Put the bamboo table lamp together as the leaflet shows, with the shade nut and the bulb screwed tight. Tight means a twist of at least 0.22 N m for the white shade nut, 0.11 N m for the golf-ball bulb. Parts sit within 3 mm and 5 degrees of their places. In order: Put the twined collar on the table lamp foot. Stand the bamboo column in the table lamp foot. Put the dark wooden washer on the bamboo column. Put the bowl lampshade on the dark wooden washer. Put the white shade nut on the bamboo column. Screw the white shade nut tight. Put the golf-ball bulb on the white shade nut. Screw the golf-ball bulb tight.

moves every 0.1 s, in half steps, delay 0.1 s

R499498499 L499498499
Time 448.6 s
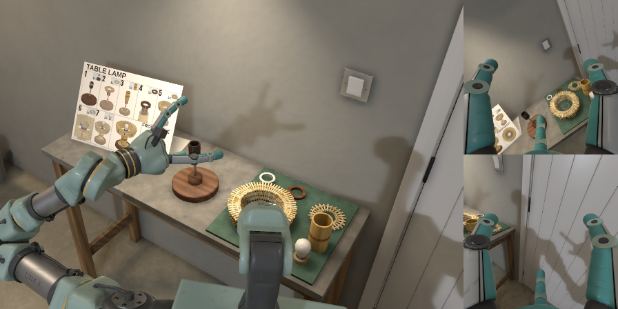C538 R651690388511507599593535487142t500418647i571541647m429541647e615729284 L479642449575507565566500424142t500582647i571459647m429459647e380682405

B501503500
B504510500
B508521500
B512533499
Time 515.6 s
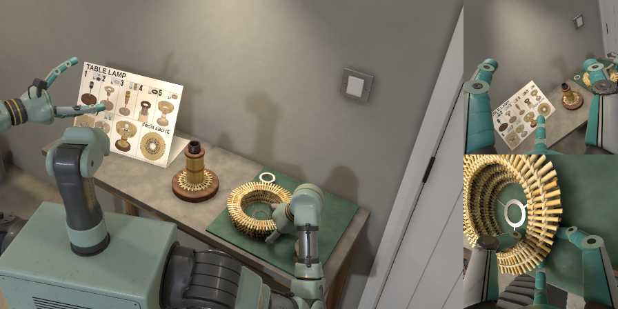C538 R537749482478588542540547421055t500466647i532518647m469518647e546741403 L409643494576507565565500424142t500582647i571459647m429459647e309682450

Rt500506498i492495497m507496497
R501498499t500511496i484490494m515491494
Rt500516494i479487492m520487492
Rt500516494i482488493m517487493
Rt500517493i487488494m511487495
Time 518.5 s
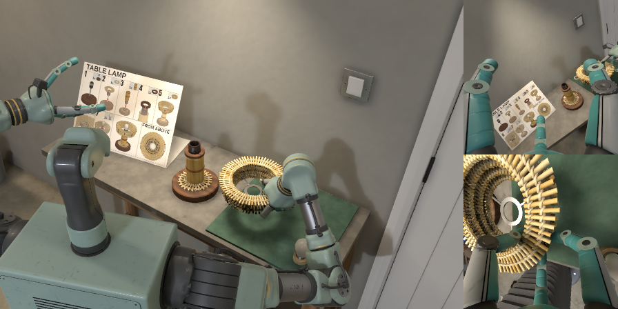C538 R530725486480589541540546421041t500466647i521514645m480514645e560721414 L409642494576507565565500424142t500582647i571459647m429459647e309682450

R400366554500500500500e481372618
R390378563e461378620
R382392573500502500500e442384618
R373414584e420406617
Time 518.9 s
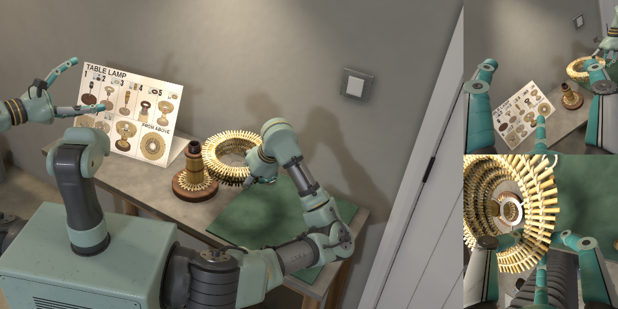C538 R515706494480589540540545420041t500466647i521514645m480514645e560701431 L409643494576507565565500424142t500582647i571459647m429459647e309682450

R369436590
R371464593
R380488588
R405502571
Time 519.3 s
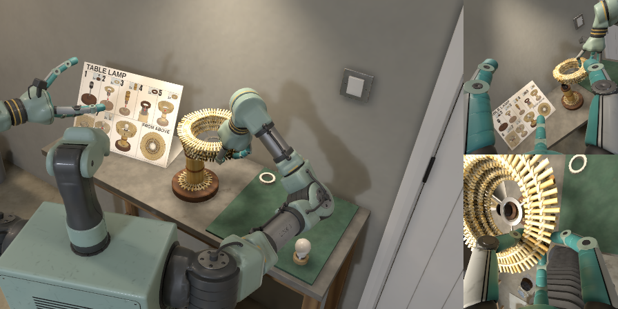C538 R496695507481590539540544419041t500466647i522514645m480514645e547687448 L408643494576507565565500424142t500582647i571459647m429459647e309682450

R433508551
R462506529
R482504513501500501500
hold
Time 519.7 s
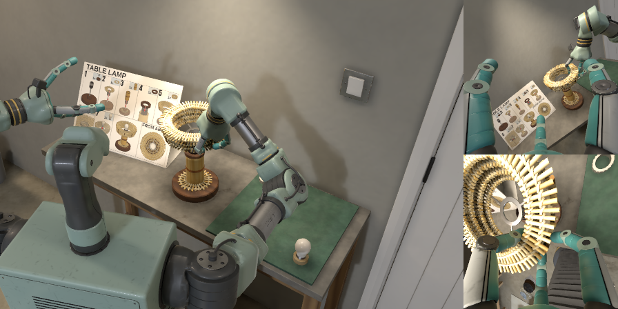C538 R484696517481590540540544419041t500466647i522514645m480514645e534687456 L408643494576507565565500424142t500582647i571459647m429459647e309682450

hold
R500496497503500500500
R502496496
hold
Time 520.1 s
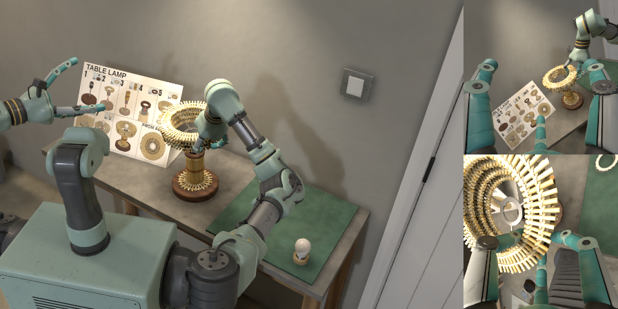C538 R483696518481590539540544419041t500466647i522514645m480514645e533688457 L408643494576507565565500424142t500582647i571459647m429459647e309682450

hold
R503510494499500501500
R505524493496500498500e490522501
R503538492493500498500
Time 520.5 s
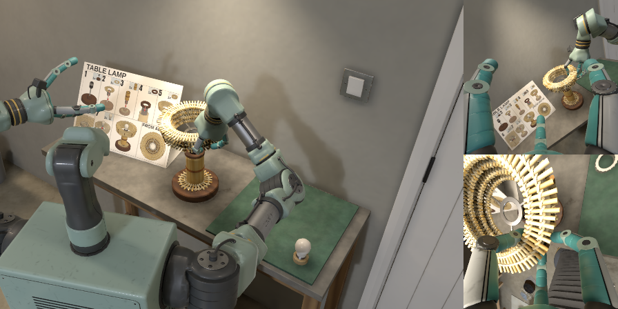C538 R483697518481590539540544419041t500466647i522514645m480514645e533688457 L408643494576507565565500424142t500582647i571459647m429459647e309682450

R503544492493500498500
R503544492
R505540493497500500500
R503536494
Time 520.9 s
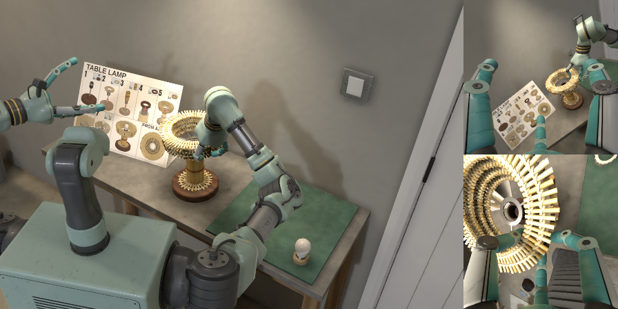C538 R483704517482592536540540418041t500466647i522514645m480514645e533692456 L408643494576507565565500424142t500582647i571459647m429459647e309682450

R503532494
R502528496
R502526496
R500516497
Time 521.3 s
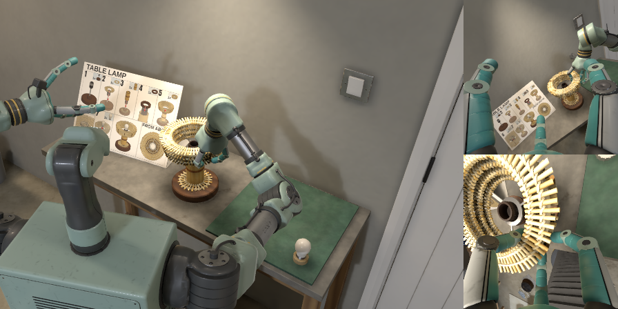C538 R483709517482592535540539417041t500466647i522514645m480514645e533697455 L408643494576507565565500424142t500582647i571459647m429459647e309682450

hold
hold
hold
hold
hold
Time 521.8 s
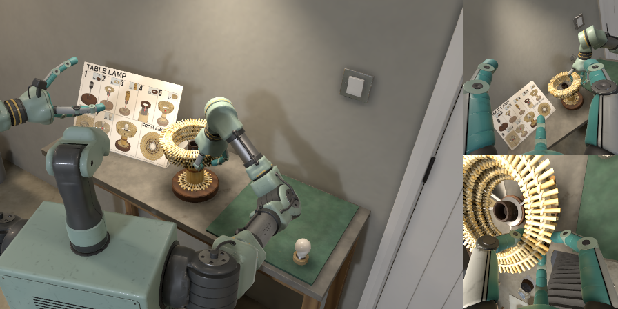C538 R483711517482592535540540417041t500466647i522514645m480514645e532699454 L408643494576507565565500424142t500582647i571459647m429459647e309682450

hold
R502498496
hold
R503498494
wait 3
R501498499500500500500t500516495i498495499m503494498
Rt500505499i500497500m500497500
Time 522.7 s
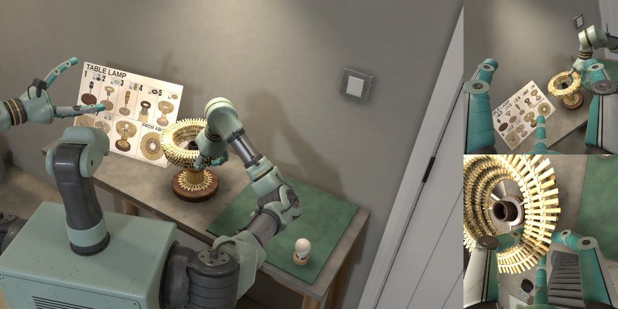C538 R483712517482592535540540417041t500466647i522514645m479513645e532699454 L408643494576507565565500424142t500582647i571459647m429459647e309682450

Rt500499500i501500500m499500500
Rt500497500i502500500m498500500
Rt500497500i503501500m496501500
Rt500496500i504502500m495502500
